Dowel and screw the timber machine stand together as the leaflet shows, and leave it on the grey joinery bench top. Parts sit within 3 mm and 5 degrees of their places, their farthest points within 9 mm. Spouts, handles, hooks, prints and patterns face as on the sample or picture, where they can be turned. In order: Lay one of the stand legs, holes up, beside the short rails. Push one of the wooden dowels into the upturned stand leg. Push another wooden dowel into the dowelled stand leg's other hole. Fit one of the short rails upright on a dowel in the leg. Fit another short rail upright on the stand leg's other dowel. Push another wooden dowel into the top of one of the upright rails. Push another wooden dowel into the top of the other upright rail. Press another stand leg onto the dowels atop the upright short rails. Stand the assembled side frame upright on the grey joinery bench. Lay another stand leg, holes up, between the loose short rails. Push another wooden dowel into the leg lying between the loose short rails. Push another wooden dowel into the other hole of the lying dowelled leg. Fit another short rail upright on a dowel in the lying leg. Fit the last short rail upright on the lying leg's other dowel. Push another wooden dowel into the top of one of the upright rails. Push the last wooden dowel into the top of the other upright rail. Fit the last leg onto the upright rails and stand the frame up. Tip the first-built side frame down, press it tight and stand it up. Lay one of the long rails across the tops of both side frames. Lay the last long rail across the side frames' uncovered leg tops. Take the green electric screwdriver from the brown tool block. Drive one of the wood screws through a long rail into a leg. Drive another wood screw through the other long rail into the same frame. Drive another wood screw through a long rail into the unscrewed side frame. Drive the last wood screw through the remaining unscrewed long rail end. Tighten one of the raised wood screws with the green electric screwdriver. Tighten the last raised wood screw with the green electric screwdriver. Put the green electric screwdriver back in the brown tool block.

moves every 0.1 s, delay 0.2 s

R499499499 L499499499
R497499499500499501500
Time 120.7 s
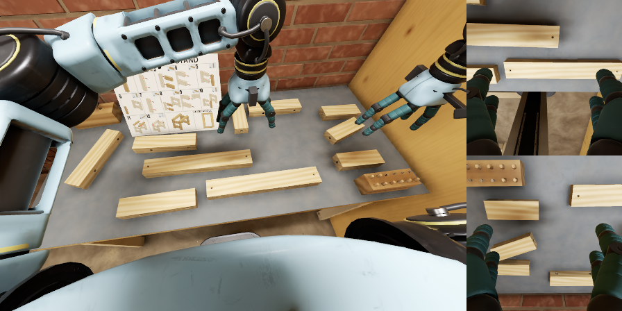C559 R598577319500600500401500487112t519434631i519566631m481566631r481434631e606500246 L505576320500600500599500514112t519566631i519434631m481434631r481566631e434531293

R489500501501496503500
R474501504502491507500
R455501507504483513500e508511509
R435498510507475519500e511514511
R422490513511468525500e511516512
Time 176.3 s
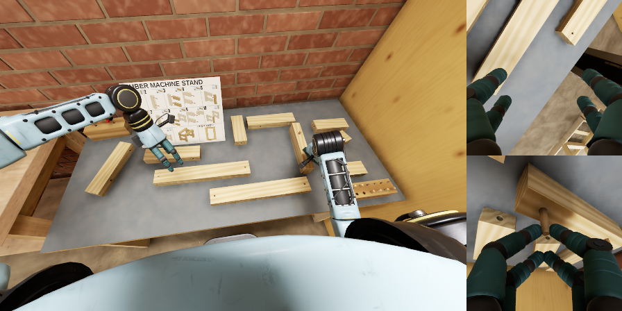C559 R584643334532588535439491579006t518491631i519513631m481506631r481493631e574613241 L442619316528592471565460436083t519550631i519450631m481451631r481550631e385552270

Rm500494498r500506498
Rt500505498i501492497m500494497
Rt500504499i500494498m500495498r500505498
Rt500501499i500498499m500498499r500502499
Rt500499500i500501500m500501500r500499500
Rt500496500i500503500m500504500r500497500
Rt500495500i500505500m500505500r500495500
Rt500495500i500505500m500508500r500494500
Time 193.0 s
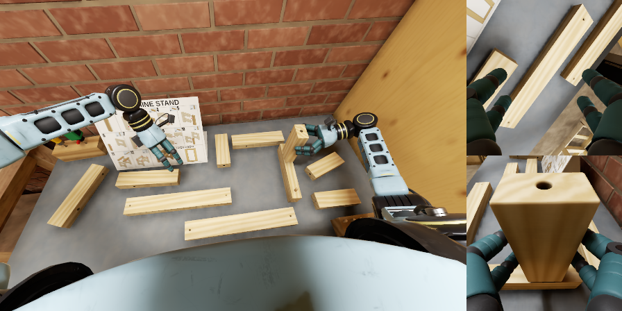C559 R560628340409542498497500600056t519464630i519537631m481537631r481464631e596597266 L442618316528592472565460436083t519550631i519450631m481451631r481550631e385552270

hold
hold
R500503499t500513498i500479496m500479496r500520496
R500499499t499500500i500501500m500501500r500501500
Rt500498500i500502500m500502500r500498500
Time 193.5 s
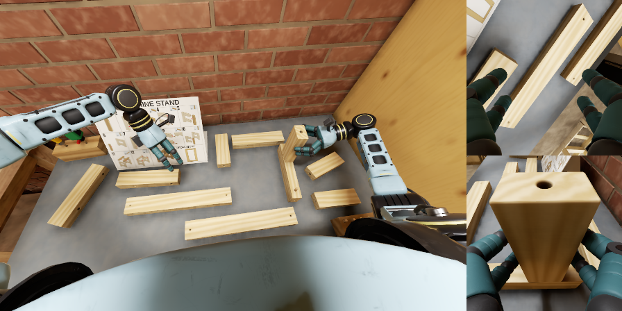C559 R560629340409542498497500600056t519464630i519537631m481537631r481464631e596597267 L443619316528592472565460436083t519550631i519450631m481451631r481550631e386552270

Rt500496500i500504500m500504500r500496500
Rt500492500i500507500m500507500r500492500
Rt500492500i500507500m500507500r500491500
Rt500495500i500504500m500504500r500494500
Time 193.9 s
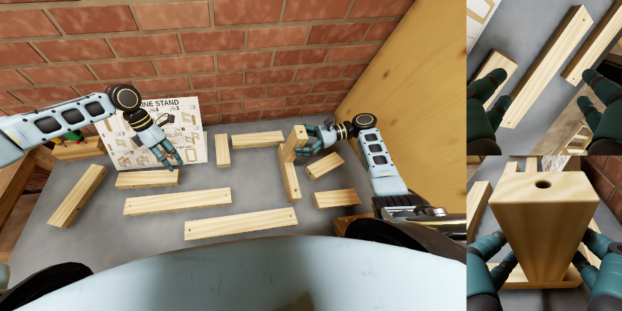C559 R560628339410543497497500600063t519461631i519540631m481540631r481461631e596597265 L442618316527592471565460436083t519550631i519450631m481451631r481550631e385551269

Rr500498500
hold
R505496499 L497498495
R516491499 L491494489501500501500
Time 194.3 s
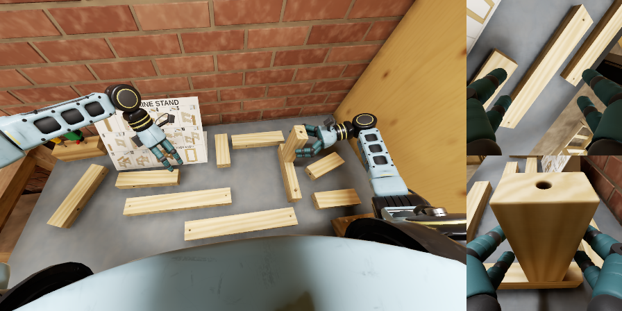C559 R560628339410542498497500600074t519454631i519545631m481545631r481454631e596597265 L442618316528592471565460436083t519550631i519450631m481451631r481550631e385551270

R528485499 L484489480
R537480499 L478485473502500502500
R538473499501499498500e517480507 L477485471
R532465497503497495500e523475503 L480487474501500501500
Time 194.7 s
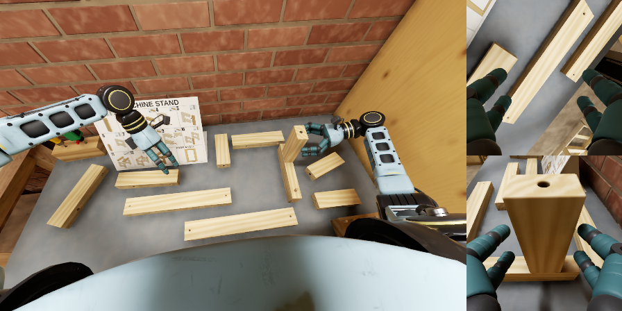C559 R568624339409542498497500600074t519454631i519545631m481545631r481454631e598595266 L438615311526593473566462435083t519550631i519450631m481451631r481550631e380550263

R520457494506495492500t500495501i500505500m500505500r500495500e528471496 L486490482
R505451489508492489500e528470489 L492494490500500501500
R488449483509491487500r500496500
R473451478510490485500t500499500
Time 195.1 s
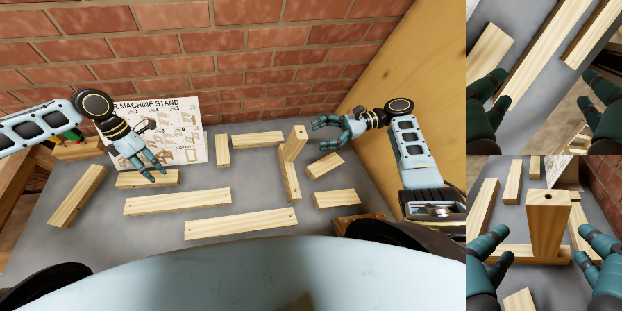C559 R577611338414550496492495600081t519451631i519548631m481548631r481452631e607585265 L432612304525593474567464435083t519550631i519450631m481451631r481550631e376548255

R461458474511489485500
R453466471511489485500
R448474470511489485500
R445482469511489485500
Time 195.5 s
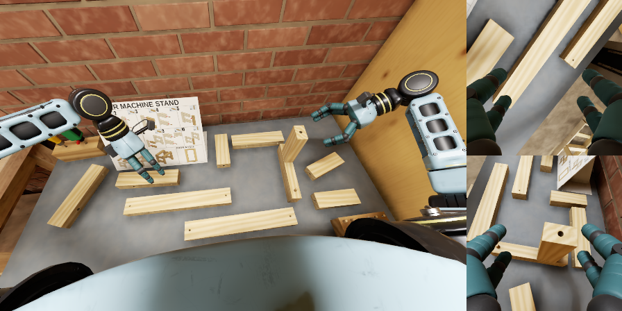C559 R565596330426566493478485596084t519450631i519550631m481550631r481450631e613580260 L432612304525593474567464435083t519550631i519450631m481451631r481550631e376548255

R443489470511489485500
R441494470511489485500
R440498472511489485500
R440501474511489485500
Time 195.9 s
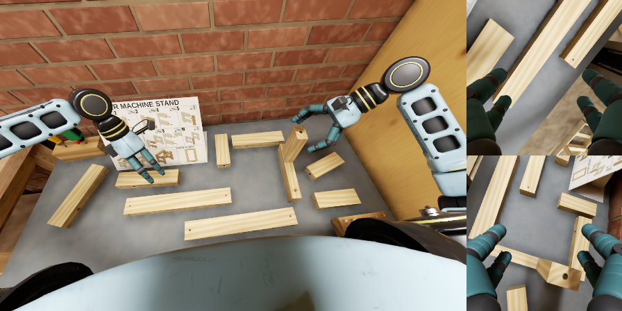C559 R549592321439579494464479591084t519450631i519550631m481550631r481450631e614577260 L432612304525593474567464435083t519550631i519450631m481451631r481550631e376548255

R440504477509491488500
R440505481506494493500
R445504486503496497500 L500500499
R454502491
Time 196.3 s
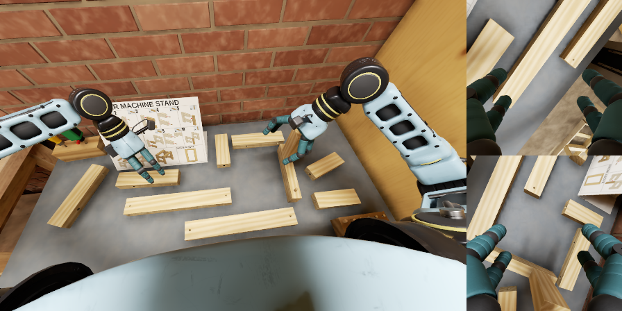C559 R526593312455589497449477583084t519450631i519550631m481550631r481450631e607579275 L432612304525593474567464435083t519550631i519450631m481451631r481550631e376548255

R468500495
R483499497501500501500
hold
R499499499
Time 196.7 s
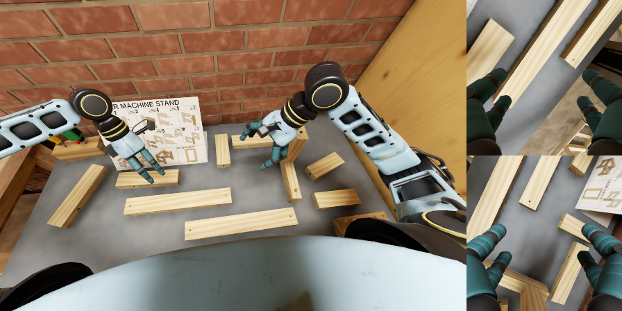C559 R514594310457590497447477582084t519450631i519550631m481550631r481450631e598583283 L432612304525593474567464435083t519550631i519450631m481451631r481550631e376548255

hold
hold
B500500497
B500499489
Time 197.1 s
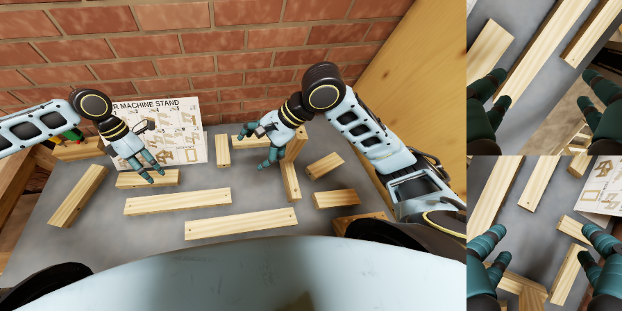C559 R513594310456590498447476582084t519450631i519550631m481550631r481450631e597583283 L432612304525593474567464435083t519550631i519450631m481451631r481550631e376548255

B501497476
B502495464
B502494452
B502493442
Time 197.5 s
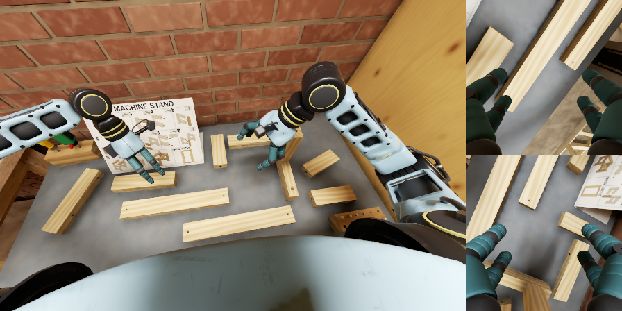C559 R513594310456590498447476582084t519450631i519550631m481550631r481450631e598583284 L432612304525593474567464435083t519550631i519450631m481451631r481550631e377548256

B502492434
B502491428
B502490424
B503490421
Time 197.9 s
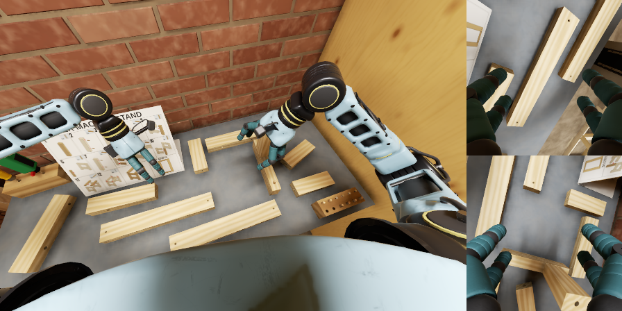C559 R513594310456590498447476582084t519450631i519550631m481550631r481450631e595583285 L432612304525593474567464435083t519550631i519450631m481451631r481550631e375548252

B503490421
B502490423
B502490427
B502491434
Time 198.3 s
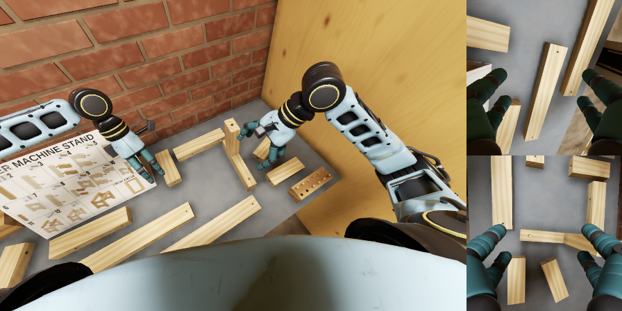C559 R513594310456590498448476582084t519450631i519550631m481550631r481450631e597583283 L432612304525593474567464435083t519550631i519450631m481451631r481550631e376548255

B502493442
B502494452
B501496462
B501497475
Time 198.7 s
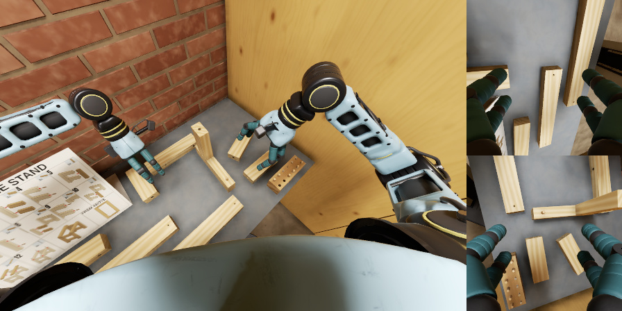C559 R513594310456590498448476582084t519450631i519550631m481550631r481450631e595583285 L432612304525593474567464435083t519550631i519450631m481451631r481550631e375548253

B500498487
hold
hold
hold
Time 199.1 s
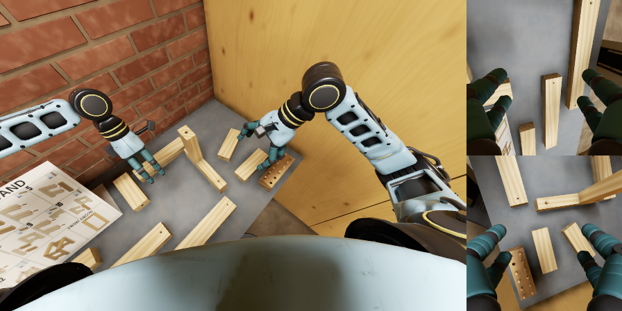C559 R513594310456590498448476582084t519450631i519550631m481550631r481450631e597583283 L432612304525593474567464435083t519550631i519450631m481451631r481550631e376548255

hold
hold
hold
R497509507502498497500i500498500m500499500r500501500
R492519517505495494500t500509500i500486500m500487500r500514500
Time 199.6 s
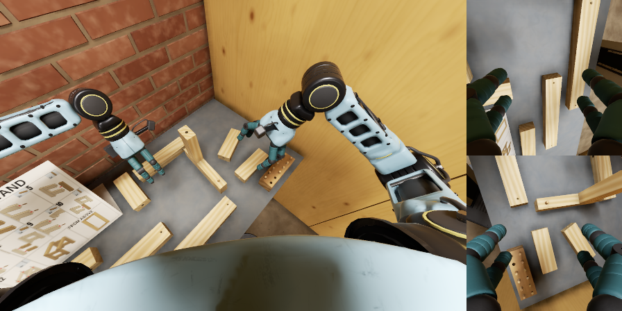C559 R513594310456590498447476582084t519450631i519550631m481550631r481450631e597583283 L432612304525593474567464435083t519550631i519450631m481451631r481550631e376548255

R487530529508492489500t500502500i500499500m500498500r500502500
R484537535510490486500t500512500i500482500m500482500r500518500
R482542539512489484500t500497500i500505500m500505500r500495500
R481544540512489484500
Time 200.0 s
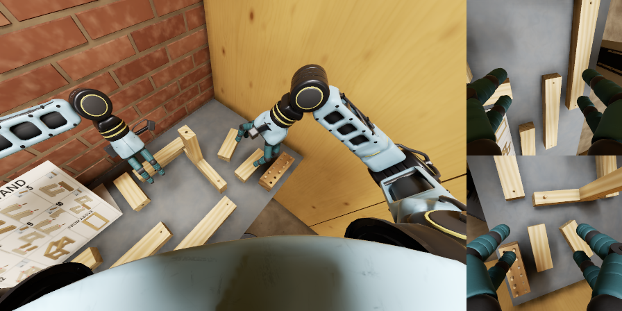C559 R510601317464593501440476577073t519454631i519543631m481544632r481457631e591584288 L432612304525593474567464435083t519550631i519450631m481451631r481550631e376548255

R481544540513489484500m500509499
R482545540513488484500
R482546539514488483500
R482547539514489483500
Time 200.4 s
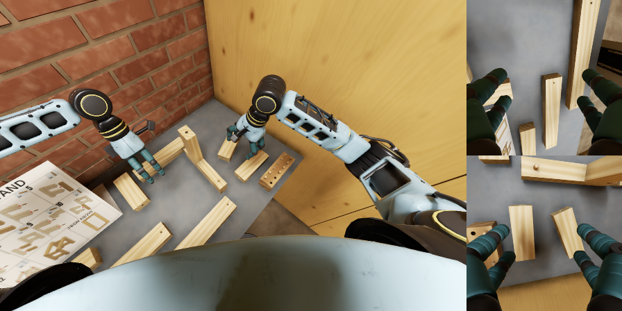C559 R505615329479597508428479566077t519452632i519546632m481546632r481454632e582585293 L432612304525593474567464435083t519550631i519450631m481451631r481550631e376548255

R482547539514489484500
R482548538513489484500
R483549537513489484500
R484549534512489484500
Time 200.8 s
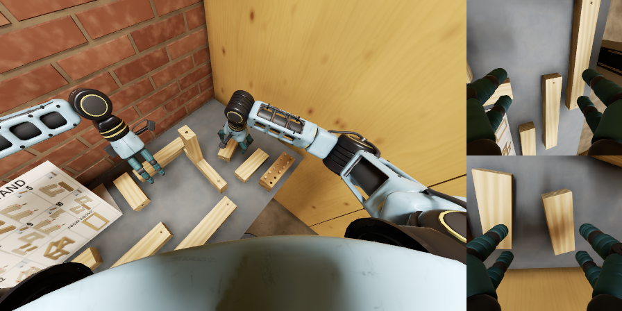C559 R498634345499597523415487551079t519452631i519547631m481548631r481452631e565585299 L432612304525593474567464435083t519550631i519450631m481451631r481550631e376548255

R488543527511490486500
R492534519509492490500
R497520510506495494500
R500509504
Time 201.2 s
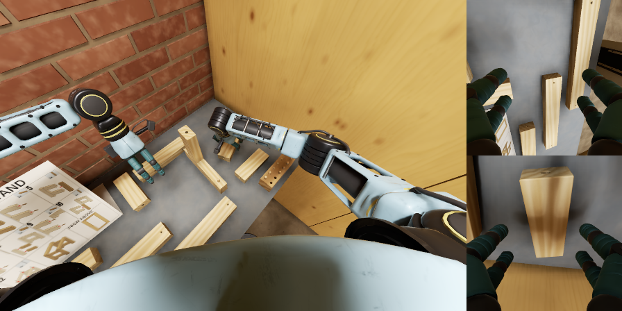C559 R493650357513593535408498539079t519452631i519547631m481548631r481452631e549585299 L432612304525593474567464435083t519550631i519450631m481451631r481550631e377548255

hold
hold
hold
hold
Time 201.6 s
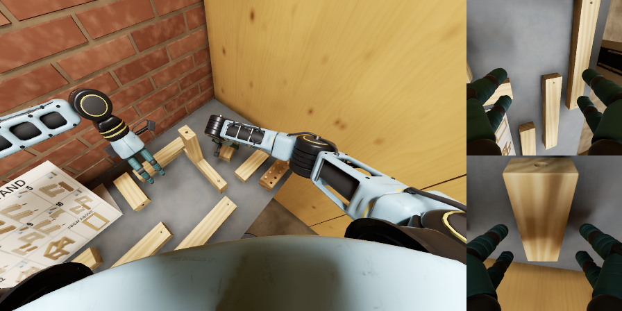C559 R492654359516591539407500536079t519452631i519547631m481548631r481452631e547585298 L432612304525593474567464435083t519550631i519450631m481451631r481550631e376548255

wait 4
R503505499500501501500
R504512498
R504517498
R503518498501501500500t500505500i500495500m500494500r500505500
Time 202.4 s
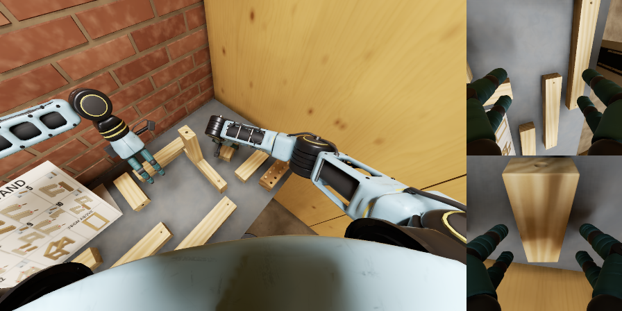C559 R493655359515591539407500537079t519452631i519547631m481548631r481452631e547586298 L432612304525593474567464435083t519550631i519450631m481451631r481550631e377548255

R502518499t500511500i500489500m500488500r500511500
R501517499t500511500i500489500m500488500
R500512499t500501500i500500499m500499500r500500499
Rt500511498i500482497m500481497r500518497
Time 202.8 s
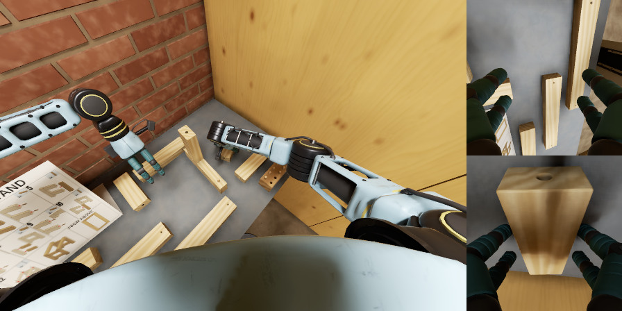C559 R493662359516590539407500538063t519461632i519540631m481539631r481460632e545588296 L432612304525593474567464435083t519550631i519450631m481451631r481550631e377548255

R501501499t500530492i500456485m500455484r500544485
Rt500546480i500438463m500438462r500562463
Rm500439462
Rt500538485i500444470m500444469r500555470
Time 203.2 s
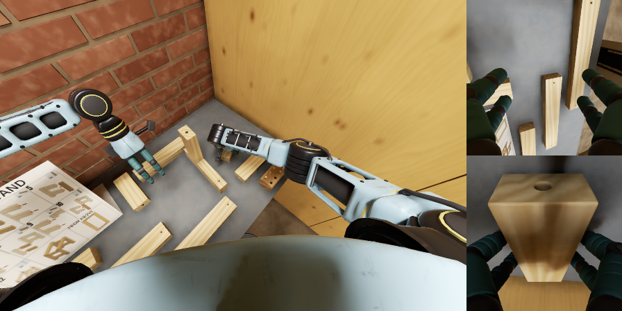C559 R493664359516590540407500538055t519465630i519536631m481536631r481464631e544588296 L432612304525593474567464435083t519550631i519450631m481451631r481550631e377548255

Rt500533489i500450477m500449476r500549477
Rt500529492i500455482m500454481r500544482
Rt500526493i500458485m500457484r500541485
R501497499t500524494i500461487m500460486r500538487
R501489499498500501500t500524495i500462488m500461487r500537488
R501479499497501502500
R501470497492502506500t500524495
R501466494488504509500e517489510
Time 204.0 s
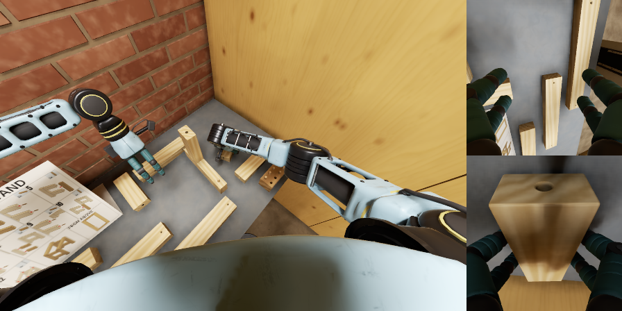C559 R493663359516591539407500538056t519464630i519536631m481536631r481464631e544588296 L432612304525593474567464435083t519550631i519450631m481451631r481550631e377548255

R500464491484504512500
R499465488483505513500
R499466485482505513500
R499468483482505513500
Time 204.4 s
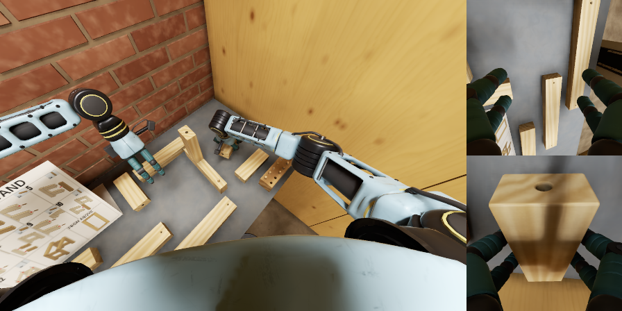C559 R493651357506597525409495542056t519464630i519536631m481536631r481464631e552584299 L432612304525593474567464435083t519550631i519450631m481451631r481550631e376548255

R499469481482505514500
R499471479482505514500
R499472478482505513500
R498473477482505513500
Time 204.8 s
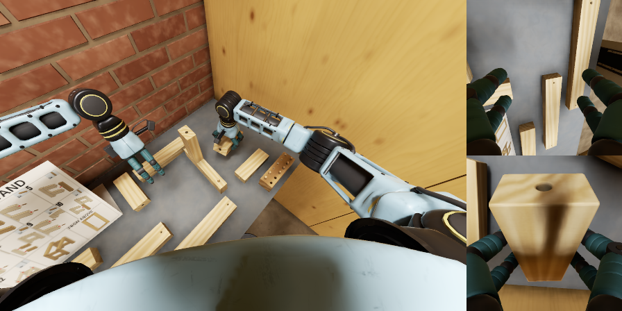C559 R492640351491600504413491549056t519464630i519536631m481536631r481464631e557584300 L432612303525593474567464435083t519550631i519450631m481451631r481550631e377548255

R497474476481505513500
R498475475481504513500
R497476474481504513500
R498477473481504513500
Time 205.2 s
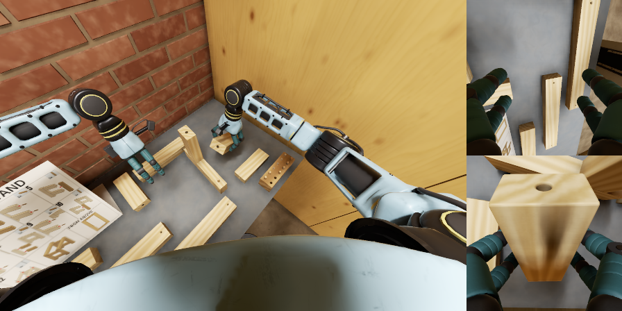C559 R490632344477596486417489555056t519464630i519536631m481536631r481464631e559584299 L432612304525593474567464435083t519550631i519450631m481451631r481550631e376548255

R497478472481505513500
R497480471481505513500
R496481470481504513500
R496483469481504513500e508512488
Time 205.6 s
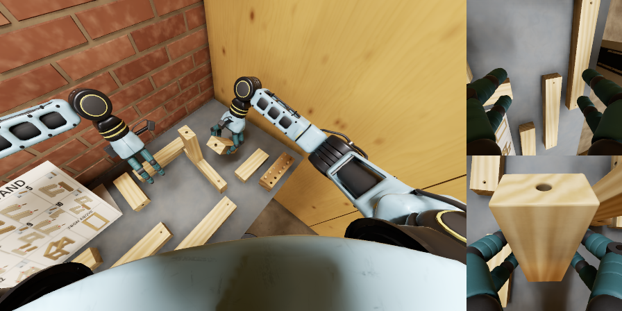C559 R488623333460585465423489563056t519464630i519536631m481536631r481464631e563588296 L432612304525593474567464435083t519550631i519450631m481451631r481550631e376548255

R496486468481504513500
R496489467481504513500
R496496467481504513500
R496503468482504512500
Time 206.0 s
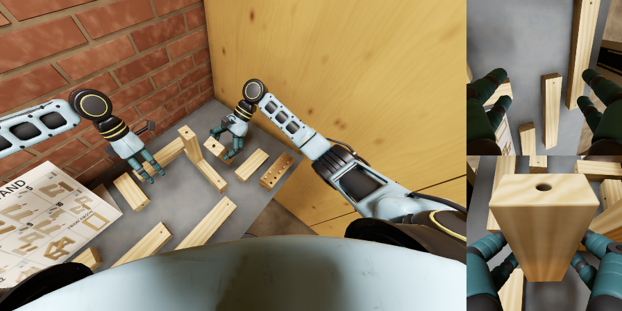C559 R486617322446568451428493569056t519464630i519536631m481536631r481464631e566594291 L432612304525593474567464435083t519550631i519450631m481451631r481550631e376548255

R496512475484504511500
R498517483486503509500
R499514491
R500507497496501502500
